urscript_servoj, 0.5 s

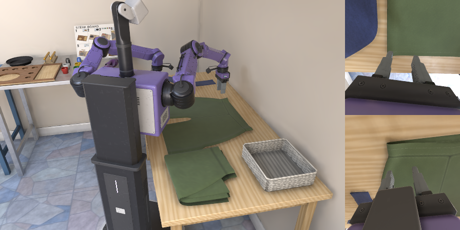R joints 117 -8 -33 61 58 -79 54, 628 -346 93, -1 0 -100, -85 -53 1, 45. L joints 114 13 57 79 96 84 -42, 548 43 100, 0 0 -100, -95 -31 0, 45. Torso joints 667. Base. Camera -990 -527 815, 83 26 -49, 29 -96 -2
servoj([2.0479, -0.1444, -0.5818, 1.0669, 1.0188, -1.3757, 0.9451]) # right
rq_move(133) # right
servoj([1.9938, 0.2252, 0.9991, 1.3796, 1.6734, 1.4629, -0.7366]) # left
rq_move(132) # left
set_torso([0.667])
set_base([0.000, 0.000, 0.0000])

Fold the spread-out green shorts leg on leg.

servoj([1.8932, -0.1246, -0.6007, 0.9494, 1.0553, -1.3205, 1.0205]) # right
servoj([1.8627, 0.1831, 0.9636, 1.2907, 1.6513, 1.3536, -0.5616]) # left
set_base([0.000, 0.000, -0.0001])
